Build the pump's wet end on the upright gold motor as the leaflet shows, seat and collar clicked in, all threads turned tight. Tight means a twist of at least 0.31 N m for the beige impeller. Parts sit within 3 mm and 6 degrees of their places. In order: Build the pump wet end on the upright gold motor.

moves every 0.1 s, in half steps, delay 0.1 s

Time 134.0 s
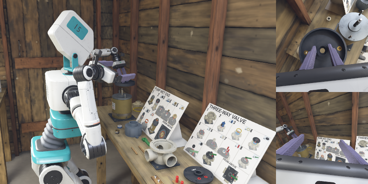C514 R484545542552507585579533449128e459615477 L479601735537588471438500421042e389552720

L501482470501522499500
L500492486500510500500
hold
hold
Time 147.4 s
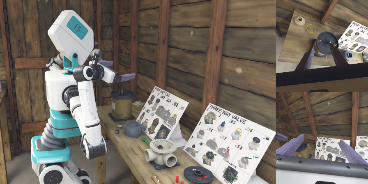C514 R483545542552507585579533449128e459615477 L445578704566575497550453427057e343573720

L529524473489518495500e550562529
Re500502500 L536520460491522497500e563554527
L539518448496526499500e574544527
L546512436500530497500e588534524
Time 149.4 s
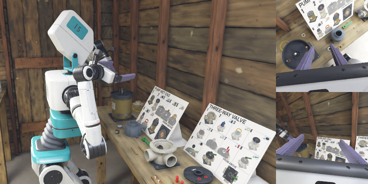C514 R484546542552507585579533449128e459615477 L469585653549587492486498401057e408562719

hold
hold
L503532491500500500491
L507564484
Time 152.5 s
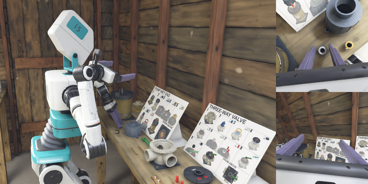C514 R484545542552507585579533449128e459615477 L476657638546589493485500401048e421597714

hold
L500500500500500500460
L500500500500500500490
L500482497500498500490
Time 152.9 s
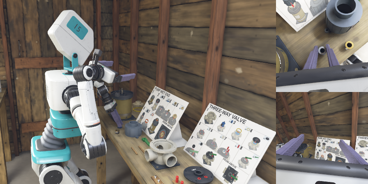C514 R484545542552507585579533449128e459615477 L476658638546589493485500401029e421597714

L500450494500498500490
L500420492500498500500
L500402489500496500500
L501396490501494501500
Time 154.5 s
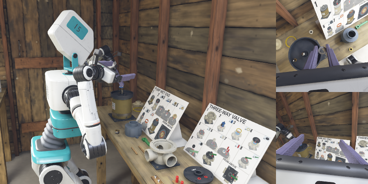C514 R484545542552507585579533449128e459615477 L477594673546589499499499400029e403571723

L503512589501494499500
L502518569501496501500
L501524551501496501500
L500520531
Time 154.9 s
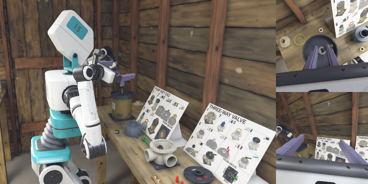C514 R484545542552507585579533449128e459615477 L477598689546589501502500400029e393576726

L499510513
hold
hold
hold
hold
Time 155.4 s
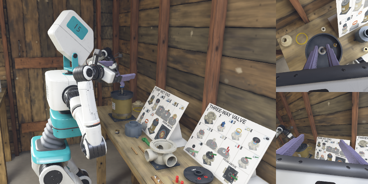C514 R484545542552507585579533449128e459615477 L477599690546589501503500400029e392577727

L501502499
L501506499
L501512499
L500512500
L500512500
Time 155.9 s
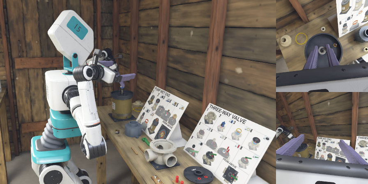C514 R484545542552507585579533449128e459615477 L477601690546589501503500400029e392577727

L500512500
L500512500
L499510499
L499510499
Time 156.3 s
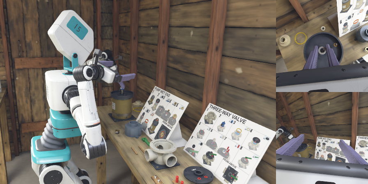C514 R484545542552507585579533449128e459615477 L477604690546589501503500400029e391579727

L500512500
L500512500
L500512500
L499512501
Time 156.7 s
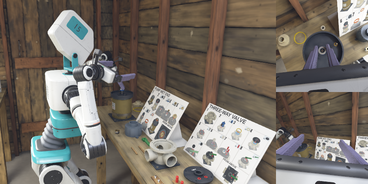C514 R484545542552507585579533449128e459615477 L477606690546589501503500400029e390580727

L499510501
L500510500
L501512499
L500512500
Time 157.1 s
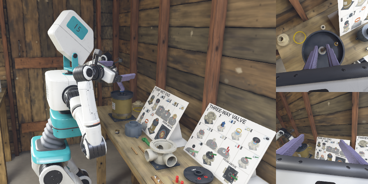C514 R484545542552507585579533449128e459615477 L477609690546589501503500400029e390581727

L500512500
L500510500
L500510500
L500512500
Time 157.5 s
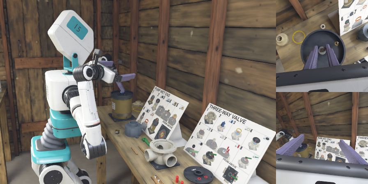C514 R484545542552507585579533449128e459615477 L477611690546589501503500400029e389582727

L500512500
L500510500
L500514500
L500518500
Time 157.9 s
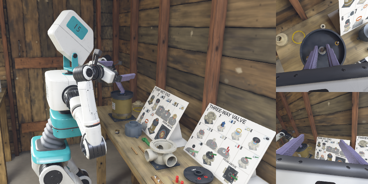C514 R483545542552507585579533449128e459615477 L477612690547588501503500400029e388582728

L500524500
L500528500
L500532500e494500500
L500536500e497504500
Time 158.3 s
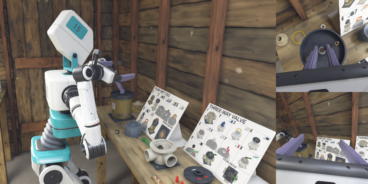C514 R483545542552507585579533449128e459615477 L477613690548588502503500400030e387582728

L500538500e496510501
L500542500
L501504501500500503500
R504502504 L501504501500500506500
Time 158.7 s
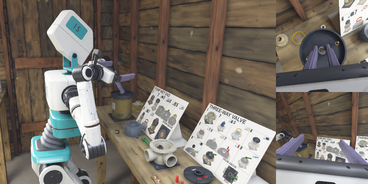C514 R483546542552507585579533449128e459615477 L477613690549587502503500400029e386582728

hold
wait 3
L500500500500500500500
hold
hold
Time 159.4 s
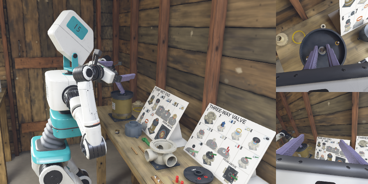C514 R483546542552507585579533449128e459615477 L477613690547588502503500400029e387582728

hold
L500500500500500500519
hold
hold
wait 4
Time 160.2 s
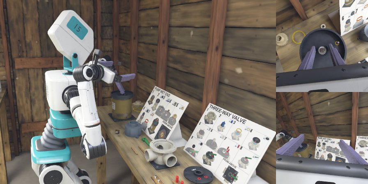C514 R483546542552507585579533449128e459615477 L477613690547588502503500400048e387582728

hold
L500494500
L500466500500502503500
L500436494500504503500
L498422473499508501500
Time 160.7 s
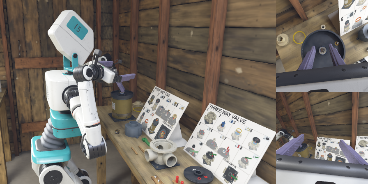C514 R483546542552507585579533449128e459615477 L477606690546589501502500400048e390579727

L495426448500514500500
L493452421500518500500
L490480401500520500500
L488502394500522500500
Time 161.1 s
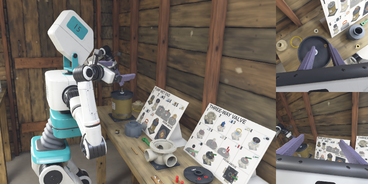C514 R483546542552507585579533449128e459615477 L475595674546589495489500401048e400573724

L490516393500522500500
L490528395499520499500e548494479
L489538400497520500500e545494477
L489546403499520501500e551504477
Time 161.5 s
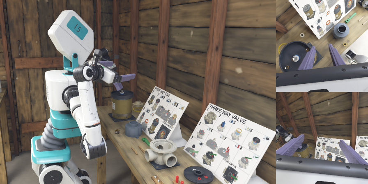C514 R483546542552507585579533449128e459615477 L473601651545589488474500403048e411571720

L490554407500520500500
L490562412497522500500
L489570420497522500500
L489578428500520500500
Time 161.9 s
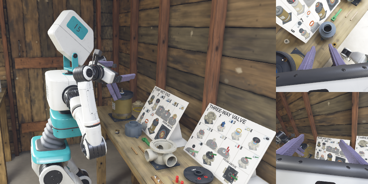C514 R483546542552507585579533449128e459615477 L471614631542589481459500409048e422576713

L492586436500520500500
L492592448497520500500
L494592460497520500500
L494586472499518499500
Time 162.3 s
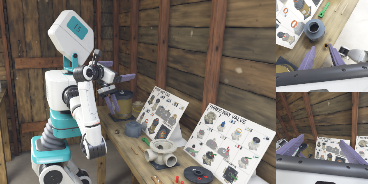C514 R483546542552507585579533449128e459615477 L469634620539589475446500416048e428587709

L497576483499516499500
L497560492500512500500e492532503
L500544497500508500500e490520507
L499524499
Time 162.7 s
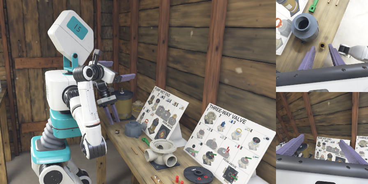C514 R483546542552507585579533449128e459615477 L469647617537589471438500421048e427595709

L500508500500502500500
hold
hold
L514510491
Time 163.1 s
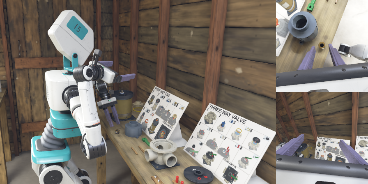C514 R483546542552507585579533449128e459615477 L469648617536589471437500422048e427596709

L527524481
L524532481
L514532488
L506528497
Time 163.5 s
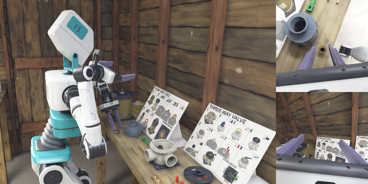C514 R483546542552507585579533449128e459615477 L473655614536589471438500422048e430600706

L501522499
L500512500
hold
hold
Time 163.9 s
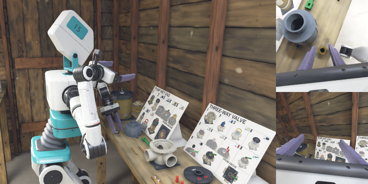C514 R483546542552507585579533449128e459615477 L473658613536589471438500422048e429602706

L500500500
L500500500500500500460
L500500500500500500460
L500500500500500500460
hold
L500500500500500500460
L500500500500500500490
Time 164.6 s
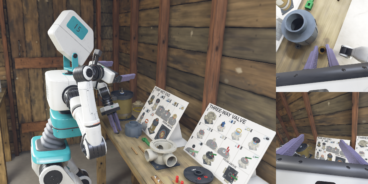C514 R483546542552507585579533449128e459615477 L473658614536589471438500422027e429602706

L500494500500498500490
L497468506500496500490
L493438513500494500500
L484422531500490500500
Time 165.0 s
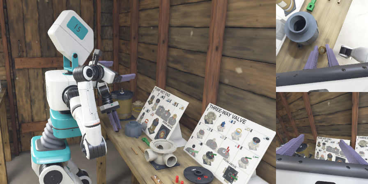C514 R483546542552507585579533449128e459615477 L473651615537588472440500420027e429598707

L477416547500486500500e475444532
L474416556501484501500e467438537
L475418560501482501500
L478418563501482501500
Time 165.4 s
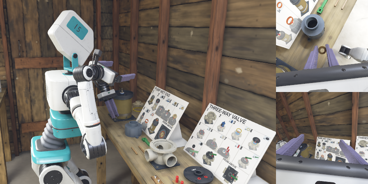C514 R483546542552507585579533449128e459615477 L468632626541588476450500414027e422586714

L480420567501482501500
L484420568499482501500
L486420570499482501500
L491422572501482501500
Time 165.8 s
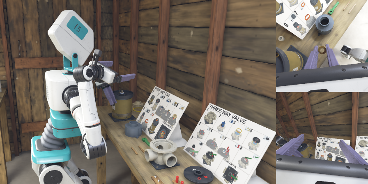C514 R483546542552507585579533449128e459615477 L463614641543588481462499408027e410577721

L497422575501482501500
L501424576501482501500
L505426578500482500500
L514430580500482500500
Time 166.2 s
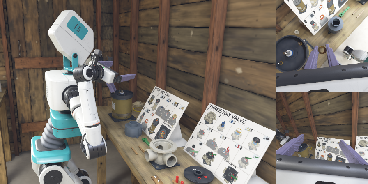C514 R483546542552507585579533449128e459615477 L463598657545588487474499403027e400572724

L520436583503482500500
L528444586503482500500
L535456587501482499500
L542484588501482499500
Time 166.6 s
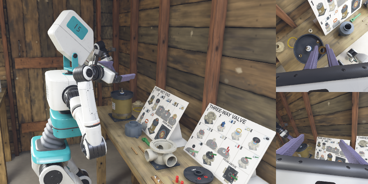C514 R483546542552507585579533449128e459615477 L469585676546589494487500401027e396570725

L545514583501482499500
L535544559500484500500e482518507
L520560534501486499500
L510558515501490499500
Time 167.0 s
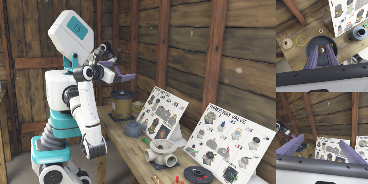C514 R483546542552507585579533449128e459615477 L476593689546589499499500400027e393573726

L503548506500492500500
L501528501
hold
hold
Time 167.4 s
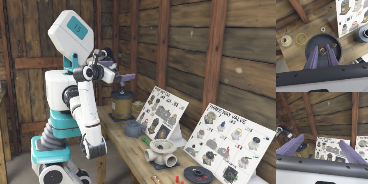C514 R483546542552507585579533449128e459615477 L477599690546589501503500400027e391576727

L499500499
hold
L499504501
L500510503
L501512501
L500512500
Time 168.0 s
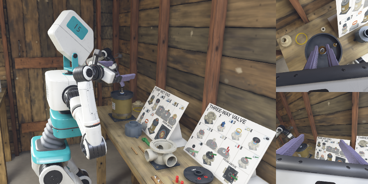C514 R483546542552507585579533449128e459615477 L477601690546589501503500400027e391577727

L500510500
L500510500
L500512500
L500512500
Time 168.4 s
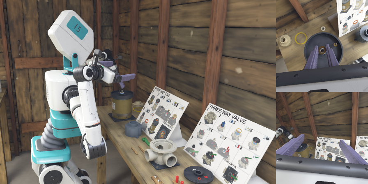C514 R483546542552507585579533449128e459615477 L477603690546589501502500400027e390578727

L500512500
L500510500
L500512500
L501514501
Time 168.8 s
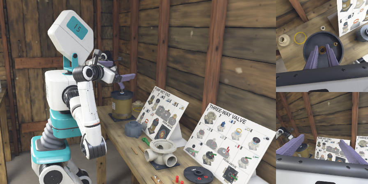C514 R483546542552507585579533449128e459615477 L477605690546589501502500400027e389579727

L501512501
L501512501
L501512501
L501512501
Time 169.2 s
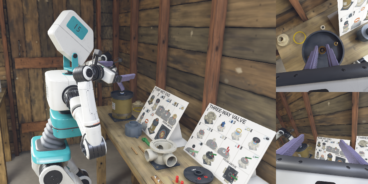C514 R483546542552507585579533449128e459615477 L477608690546589501502500400027e389580727

L501510501
hold
hold
L501500501
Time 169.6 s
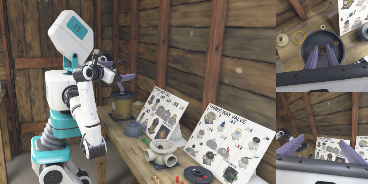C514 R483546542552507585579533449128e459615477 L477609690546589501502500400027e388580728

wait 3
L501500501500500500540
L501500501500500500540
L501500501500500500540
L500502500500500500538
hold
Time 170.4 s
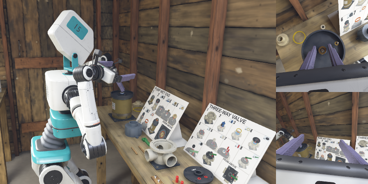C514 R483546542552507585579533449128e459615477 L477609690546589501503499400063e388580728

hold
L500494500
L503468503501498499500
L511442508501496499500
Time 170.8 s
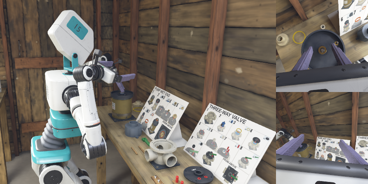C514 R483546542552507585579533449128e459615477 L477608690546589501503500400068e389579727

L539444532501492499500
L566462556500486497500
L576482571500482497500
L573492579500482497500
